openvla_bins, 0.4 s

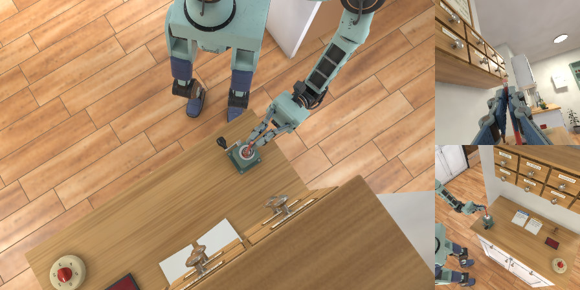R 96 -13 830, -64 51 -57, -69 -71 13, 6. Camera 1030, 0 -18 -98

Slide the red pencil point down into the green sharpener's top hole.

128 129 135 128 128 128 0
